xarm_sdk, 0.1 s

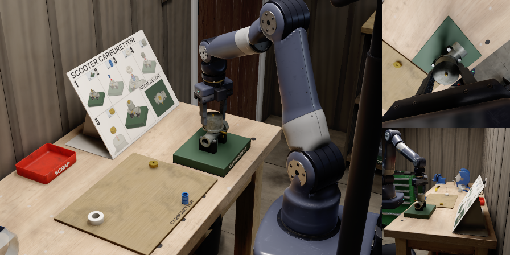R 419 -252 133, -1 0 -100, -58 -81 0, 58. Base. Camera -122 1259 1017, 33 -80 -50, -93 -38 0
arm.set_servo_cartesian([419.3, -252.1, 132.6, 179.9, 0.4, -35.4])
arm.set_gripper_position(451)
base.move(0.0, 0.0, 0.0)

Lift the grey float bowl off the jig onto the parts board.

arm.set_servo_cartesian([420.0, -252.3, 147.1, 179.9, 0.4, -35.4])
arm.set_gripper_position(414)
base.move(0.1, 0.0, 0.0)
